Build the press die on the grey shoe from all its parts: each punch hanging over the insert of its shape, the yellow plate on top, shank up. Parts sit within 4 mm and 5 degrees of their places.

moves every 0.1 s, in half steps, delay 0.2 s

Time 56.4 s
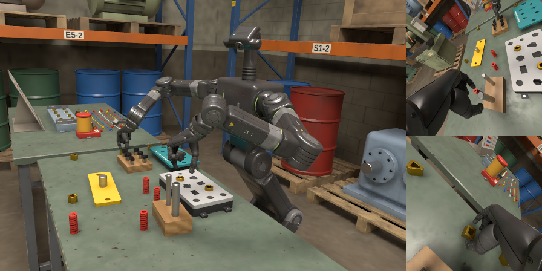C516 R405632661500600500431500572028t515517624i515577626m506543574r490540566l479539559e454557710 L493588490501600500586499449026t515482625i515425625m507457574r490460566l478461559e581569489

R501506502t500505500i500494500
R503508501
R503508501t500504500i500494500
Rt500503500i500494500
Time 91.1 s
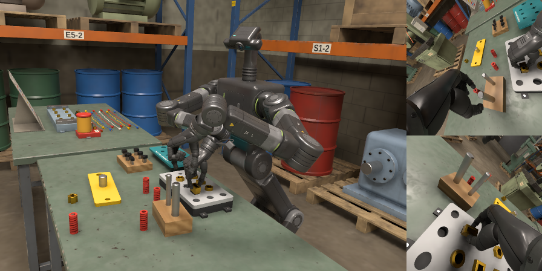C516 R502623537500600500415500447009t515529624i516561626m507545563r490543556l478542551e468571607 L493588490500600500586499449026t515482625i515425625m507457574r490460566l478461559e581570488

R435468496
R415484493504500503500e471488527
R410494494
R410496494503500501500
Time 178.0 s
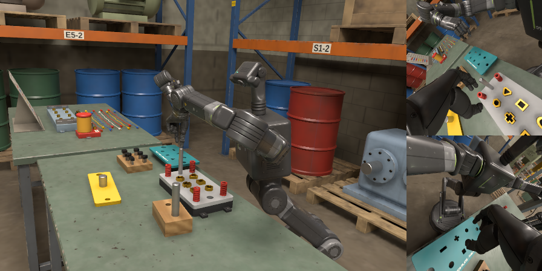C516 R479590654500600500585500447027t515517624i516576626m506543574r490540566l479539560e497579715 L486590557500600500524501403041t515481624i524426626m506425625r490460563l478460557e543558477

L508498371497506499500r500500502
L505500370l501500501
L504500371499504498500e533524485
L503498369497504499500e528516489
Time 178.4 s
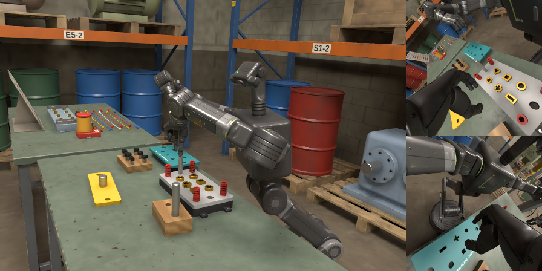C516 R479590654500600500585500447027t515517624i516576626m506543574r490540566l479539560e497578715 L487590530500600501520501402041t515481624i524425626m506425625r490459565l478460558e554566470

L505500373497506499500l500501501e521512493
L506506379
L505514391497504499500
L503532430
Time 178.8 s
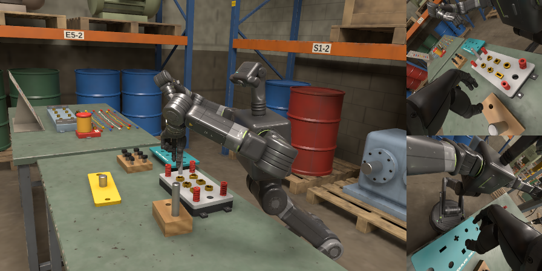C516 R479590653500600500585500447027t515517624i516576626m506543574r490540566l479539560e497579715 L487590502500600501517501401041t515481624i524425626m506425625r490459566l479461559e559570468

L502544470
L502532495
hold
hold
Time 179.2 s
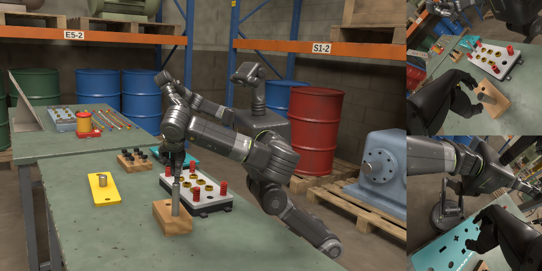C516 R479590653500600500585500447027t515517624i516576626m506543574r490540566l479539560e497578715 L488596490500600500516500401041t515481624i524425626m506425625r490459566l478461559e560572467

L501498502
hold
hold
hold
L500496504
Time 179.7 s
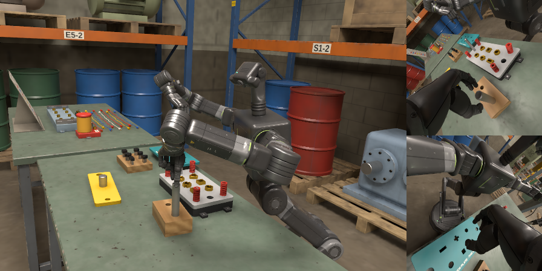C516 R479590653500600500585500447027t515517624i516576626m506543574r490540566l479539560e497578715 L488598490500600500516500401041t515481624i524425626m506425625r490459566l478461559e560573467

hold
hold
hold
L504512500t500497500i500504500m500503500
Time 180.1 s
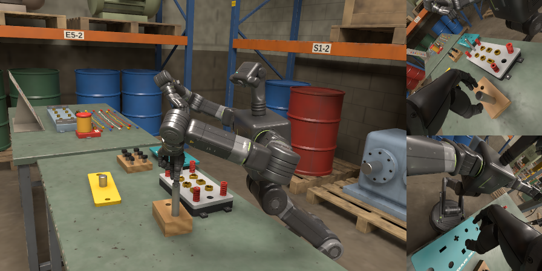C516 R479590653500600500585500447027t515517624i516576626m506543574r490540566l479539560e497578715 L487598490500600500516499401041t515481624i524425626m506425625r490459566l478461559e560573467

L504524500501500502500t500492500i500509500m500509500
L504528500t500488500i500513500m500512500
L503522501t500489500i500512500m500512500
L504514503t500491500i500507500m500506500
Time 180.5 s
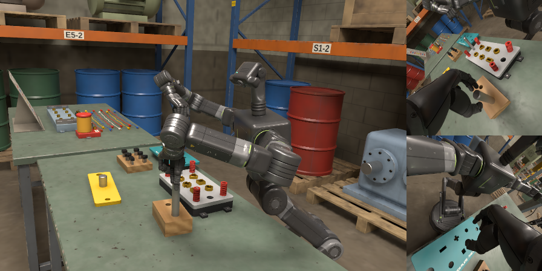C516 R479590653500600500585500447027t515517624i516576626m506543574r490540566l479539560e497578715 L488602490500600500516500401031t515476624i524431626m506431626r490459566l478461559e561574467

Lt500500499i500502499m500501499
Lt502490497i499506498m500504498r500500499l501500499
L502500499t503479493i498511496m499510496r500500497l501500497
Lt504472489i497515494m499513494
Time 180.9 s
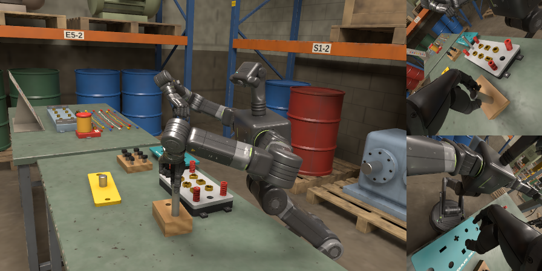C516 R479590653500600500585500447027t515517624i516576626m506543574r490540566l479539560e497578715 L488604490500600500516500401019t514472625i524438626m506437625r490459566l478461559e562575466

Lr500500497l501500497
Lt503473489i497516494m500513494r500500497l501499497
hold
Lr500500497l500500498
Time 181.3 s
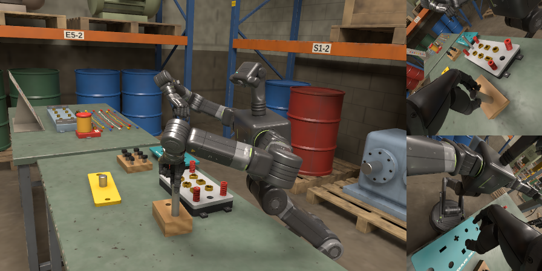C516 R479590653500600500585500447027t515517624i516576626m506543574r490540566l479539560e497578715 L488604490500600500516500401016t515469624i524438625m506438625r490460562l479461555e562575466

Lr500499497l500500498
hold
hold
L503488501r500499498l500499499
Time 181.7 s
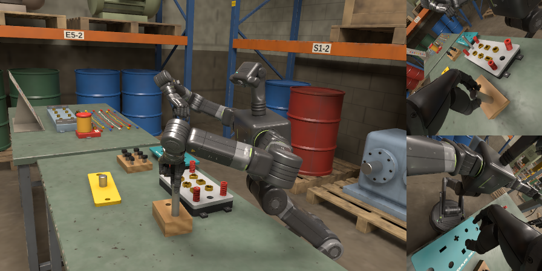C516 R479590653500600500585500447027t515517624i516576626m506543574r490540566l479539560e497578715 L488604490500600500516500401016t515469624i524439625m506438625r490459559l479460553e562575466

L501478502
L501464502500500500500e493484504
L502452504r500499499l500499499e489474506
L502438504
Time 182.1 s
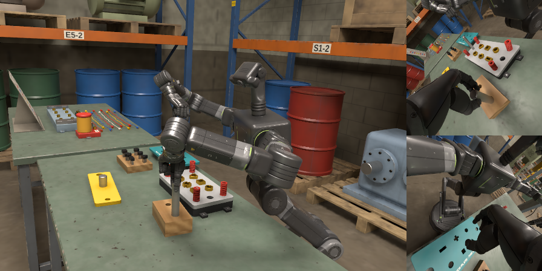C516 R479590653500600500585500447027t515517624i516576626m506543574r490540566l479539560e497578715 L488602490500600500516500401016t515469624i524439625m506438625r490458557l478459552e561574467

L502424504
L503414505
L506412508
L509424513
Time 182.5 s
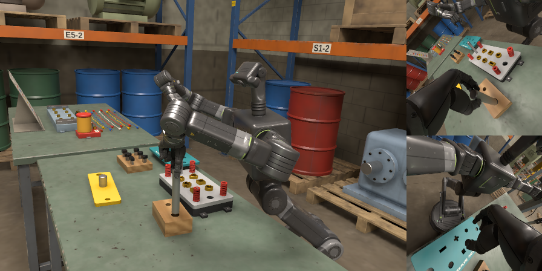C516 R479590653500600500585500447027t515517624i516576626m506543574r490540566l479539560e497578715 L488590490500600500516500401016t515469624i524439625m506438625r490457556l478458551e559570468

L515440519500502500500
L524464532500504500500
L534482543500506500500
L545492558500506500500e528504494
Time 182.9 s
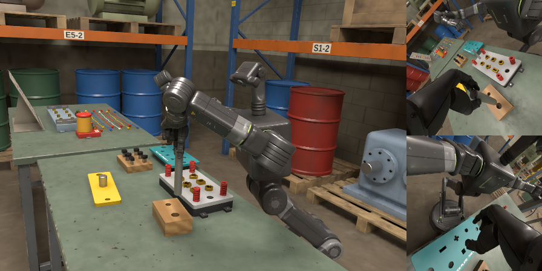C516 R479590653500600500585500447027t515517624i516576626m506543574r490540566l479539560e497578715 L491576494500600500514500401016t515469624i524439625m506438625r490457556l478458551e556565470

L553494569500508500500e533502494
L559494577500508500500
L561494581500510500500
L558498578500508500500
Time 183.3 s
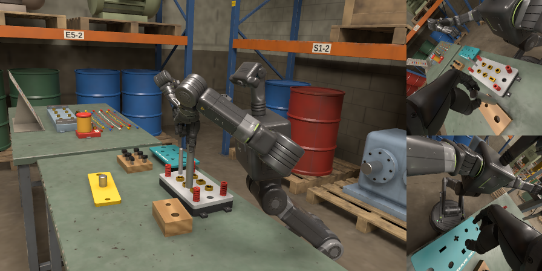C516 R479590653500600500585500447027t515517624i516576626m506543574r490540566l479539560e497578715 L501575507500600500509500400016t515469624i524438626m506438625r490457556l478458551e563566468

L554502571502508499500
L545518558502506499500
L537536548502506499500
L525554534
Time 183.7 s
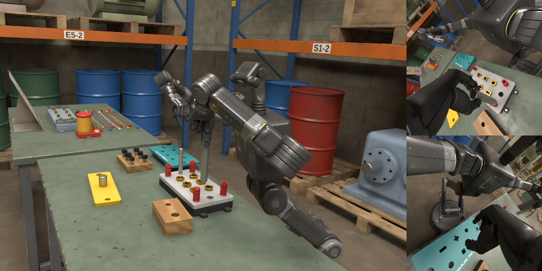C516 R479590653500600500585500447027t515517624i516576626m506543574r490540566l479539560e497578715 L512578522500600499503499400016t515469624i524438626m506438625r490457556l478458551e567568467

L517564523502502499500
L510558510
L506544506
L504522503
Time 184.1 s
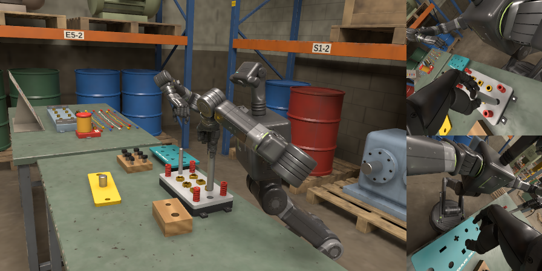C516 R479590653500600500585500447027t515517624i516576626m506543574r490540566l479539560e497578715 L516591527500600500501500400016t515469624i524438626m506438625r490457556l478458551e571574466

L504504503
hold
L501494502
hold
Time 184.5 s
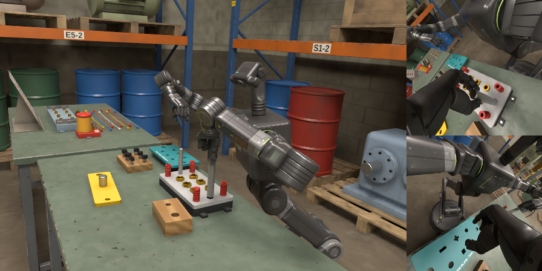C516 R479590653500600500585500447027t515517624i516576626m506543574r490540566l479539560e497578715 L516594527500600500501500400016t515469624i524438626m506438625r490457556l478458551e572576465

L499498503
L498500505
L500504504
L502506504
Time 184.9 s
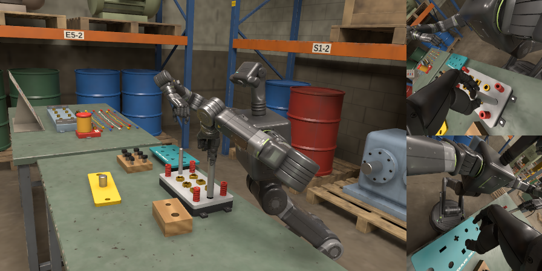C516 R479590653500600500585500447027t515517624i516576626m506543574r490540566l479539560e497578715 L516595527500600500501500400016t515469624i524438626m506438625r490457556l478458551e572576465

L503506501
L503506501
L504506500
L504506500
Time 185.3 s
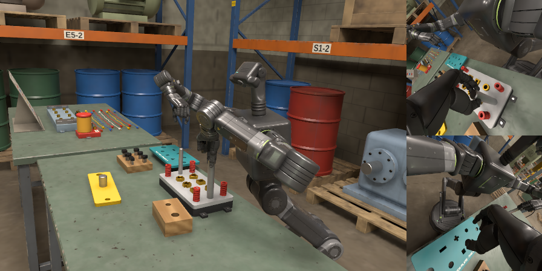C516 R479590653500600500585500447027t515517624i516576626m506543574r490540566l479539560e497578715 L516597528500600500501500400016t515469624i524438626m506438625r490457556l478458551e572576465

L503506501
L501506502
L501506502
L503506501
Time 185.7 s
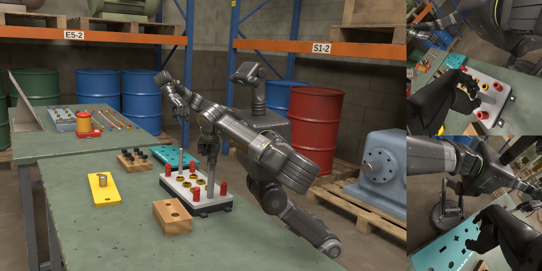C516 R479590653500600500585500447027t515517624i516576626m506543574r490540566l479539560e497578715 L516600527500600500501500400016t515469624i524438626m506438625r490457556l478458551e573578465

L503506501
L503506501
L503506501
L503506501
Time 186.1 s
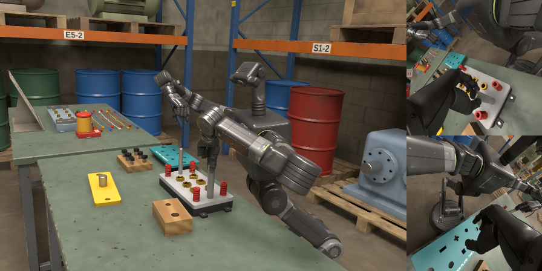C516 R479590653500600500585500447027t515517624i516576626m506543574r490540566l479539560e497578715 L516602527500600500501500400016t515469624i524438626m506438625r490457556l478458551e574578465

L501506502
L501506502
L503504501
L503498501
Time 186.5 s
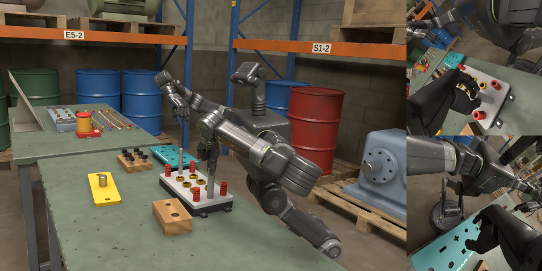C516 R479590653500600500585500447027t515517624i516576626m506543574r490540566l479539560e497578715 L516604527500600500501500400016t515469624i524438626m506438625r490457556l478458551e574579465

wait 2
L501498502t502483495i498510497m500508497
Lt500497500i500502500m500501500
Lt500501500i500499500m500499500
L500492500t500501500i500498500m500498500
L500466500t500501499i500498499m500498499
L501438502t500502500i500498500m500498500e488474504
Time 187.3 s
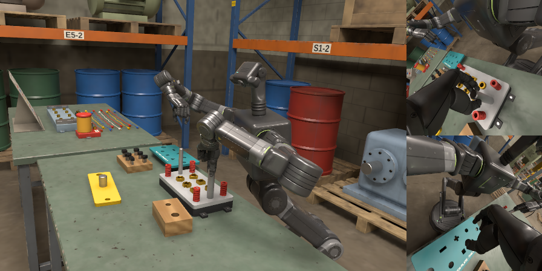C516 R479590653500600500585500447027t515517624i516576626m506543574r490540566l479539560e497578715 L516605527500600500501500400019t515471625i525438626m506437625r490457556l478458551e575580465

L503428501t500507500i500492500m500493500r500501502l500501501
L503438501i499492500m500493500r500503503l500501503
L503464501r500502506l501503504
L501486502500502500500t500501500m500498500r500501504l501501505
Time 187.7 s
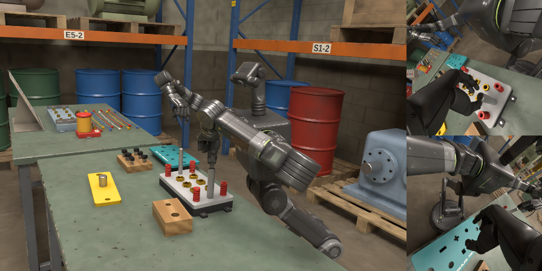C516 R479590653500600500585500447027t515517624i516576626m506543574r490540566l479539560e497578715 L516595527500600500501500400025t515474624i525434626m506434625r490458557l478459551e572575465

Lr500500503
Lr500500502l500500503
Lr500500502
R503488501e499496498 L503490501r500500502l500500502e499500498
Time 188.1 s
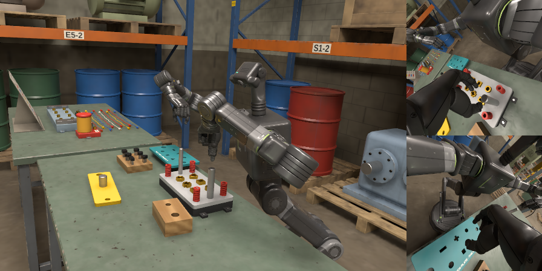C516 R479590653500600500585500447027t515517624i516576626m506543574r490540566l479539560e497578715 L516590528500600500500500400035t515478624i524428625m507428625r490460562l479461556e571574466

R505474502e504482498 L504476500499500503500r500500502e496494500
R505460502499500503500e507466496 L504462500r500500502e491486500
R505448502e510450497 L504450500e489474501
R503448501e509446495 L503446501e488468502
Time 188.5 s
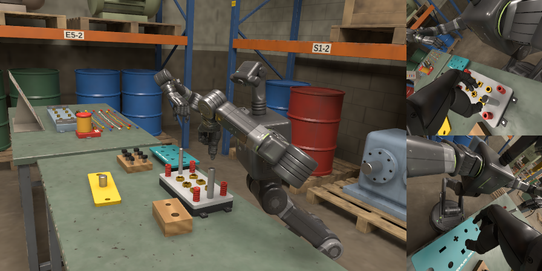C516 R479588654500600500585500447027t515517624i516576626m506543574r490540566l479539560e497577715 L516588528499600500500500400035t515478624i524428625m507428625r490460565l478461559e570573466

R500454500e509448495 L501452502e493466504
R500460500e507452496 L501460502e496468502
R500464500e508458498 L500462500e496470502
R500460500e508456498 L500460500e495470503
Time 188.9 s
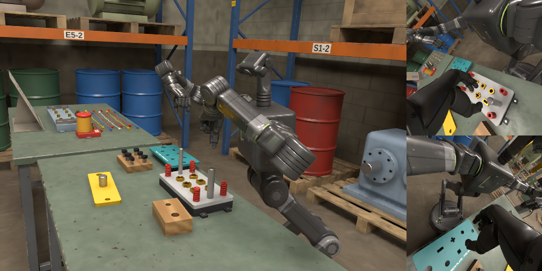C516 R480577654499600500585501447027t515517624i516576626m506543574r490540566l479539560e499566714 L517577528499600500500500400035t515478624i524428625m507428625r490460566l478461559e568567466

R500462500e505458497 L500462500e494472501
R501466502e505462497 L501466502e496474500
R501466502e504460500 L501466502e494474501
R500462500e504456498 L498462501e492474502
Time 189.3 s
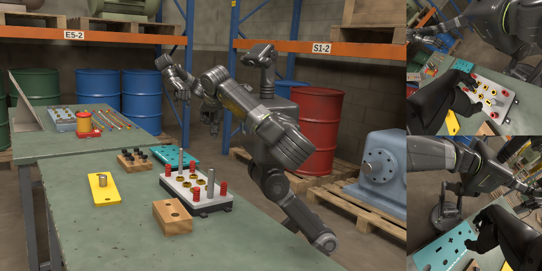C516 R480568653499600500585501447027t515517624i516576626m506543574r490540566l479539560e501555713 L517568527499600500500500400035t515478624i524428625m507428625r490460566l478461559e567559467

R500458500e504452498 L498458501e489474506
R498462501501500497500e504454498 L500460500e490476503
R498470501e504458500 L500470500e493480504
R500482500e503474501 L500482500501500497500e490494503
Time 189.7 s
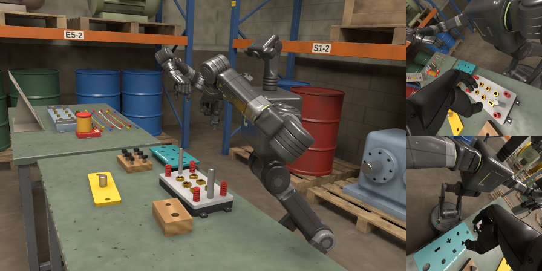C516 R480560654499600500585501447027t515517624i516576626m506543574r490540566l479539560e502546713 L516560528499600500500500400035t515478624i524428625m507428625r490460566l478461559e565554468

R500494500 L500494500e492506502
Le494508501
hold
hold
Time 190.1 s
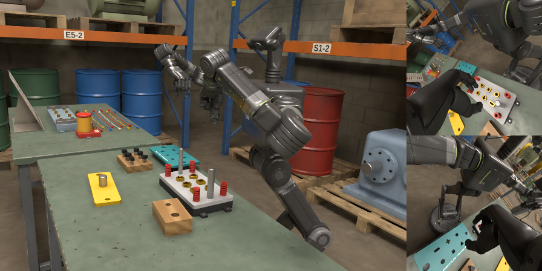C516 R479558653500600500585500447027t515517624i516576626m506543574r490540566l479539560e502542713 L516558527500600500500500400035t515478624i524428625m507428625r490460566l478461559e564553468

hold
L501498502
L494500506501500502500
L484500508503500505500
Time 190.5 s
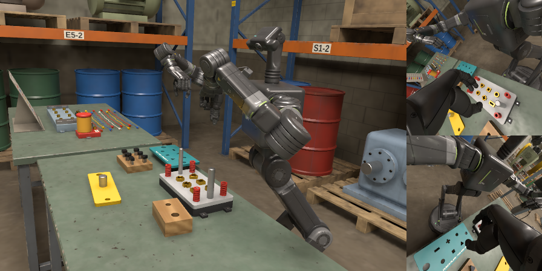C516 R479558653500600500585500447027t515517624i516576626m506543574r490540566l479539560e502542713 L516558527500600500500500400035t515478624i524428625m507428625r490460566l478461559e564554468

L471502513503500510500
L456504519505502513500
L442508527507504517500
L431510532509504520500
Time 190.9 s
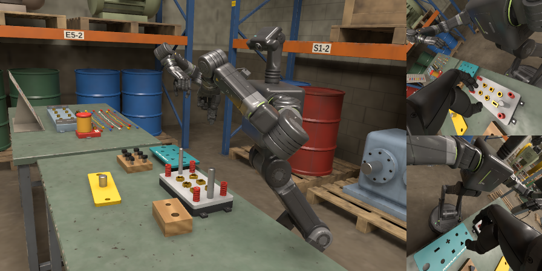C516 R479558653500600500585500447027t515517624i516576626m506543574r490540566l479539560e502542713 L513558529496600501500501400035t515478624i524428625m507428625r490460566l478461559e562554469

L421512540510504527500e460510515
L411512545510504531500e457512516
L399512552510504536500e447514524
L389514559507504539500e441520529
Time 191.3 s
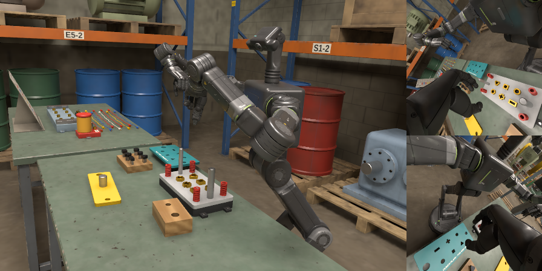C516 R479558653500600500585500447027t515517624i516576626m506543574r490540566l479539560e502542713 L498560536482598508497507400035t515478624i524428625m507428625r490460566l478461559e553557471

L382516568507506544500e437520536
L378520577506506549500e436526541
L376514582504506554500e433530549
L377512593503508560500e433532556
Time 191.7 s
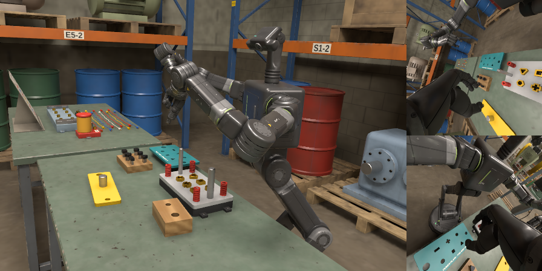C516 R479558653500600500585500447027t515517624i516576626m506543574r490540566l479539560e502542713 L473564548458589515490512401035t515478624i524428625m507428625r490460566l478461559e541561478

L380512603500510564500e434532563
L388508612497510570500e436534571
L401502624494510574500e439538580
L416494636494510578500e442536587
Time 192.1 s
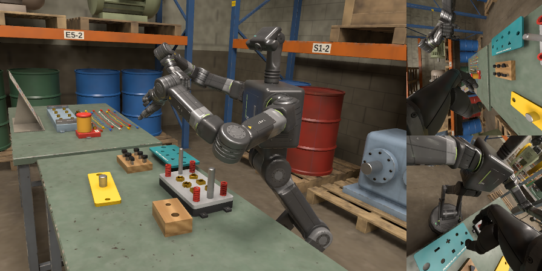C516 R479558654500600500585500447027t515517624i516576626m506543574r490540566l479539560e502543713 L442566571423561520479506402035t515478624i524428625m506428625r490460566l478461559e523568494

L434486649492512583500e447538596
L460478658491514589500e454540604
L489468669491514593500e460538612
L515460669491514598500e469534612
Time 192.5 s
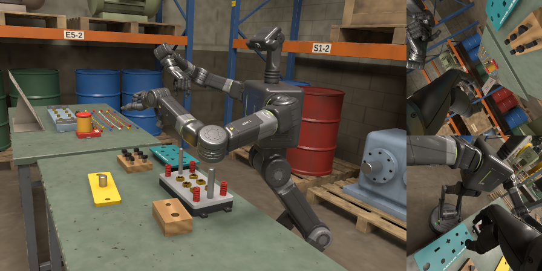C516 R479558654500600500585500447027t515517624i516576626m506543574r490540566l479539560e502542713 L425564597405519525473489404035t515478624i524428625m506428625r490460566l478461559e513574508

L521450616490506596500e483522582
L511440546491498593500
L506428499488498588500
L513426491482504585500e486450494
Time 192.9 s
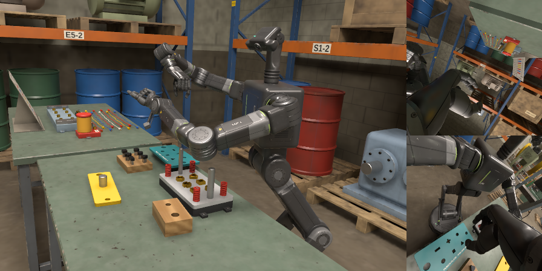C516 R479558654500600500585500447027t515517624i516576626m506543574r490540566l479539560e502542713 L425554629415459533481466408035t515478624i524428625m507428625r490460566l478461559e507581530

L527438499474510582500e486448496
L540464511466518577500e487448498
L546484514461522571500e489446497
L547510511454526566500e492446498
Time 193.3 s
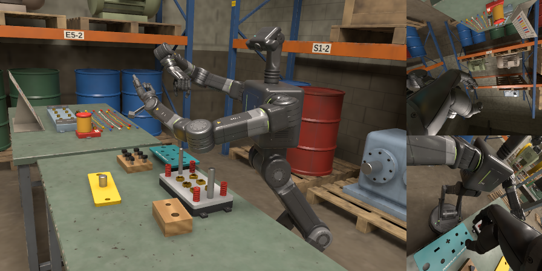C516 R479558653500600500585500447027t515517624i516576626m506543574r490540566l479539560e502542713 L430538630461420546507448415035t515478624i524428625m507428625r490460566l478461559e504570529

L545532503447528558500e494446497
L536554490439528551500e495448498
L531564486438528545500e496452505
L537558510441530543500e494456526
